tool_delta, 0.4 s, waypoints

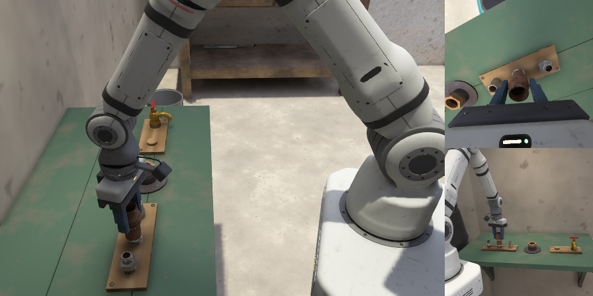R -182 565 547, 0 100 0, -26 0 -97, 46. Base. Camera 647, 0 58 81, 100 -1 0

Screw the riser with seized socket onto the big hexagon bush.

R500500494500500500483 B500500500
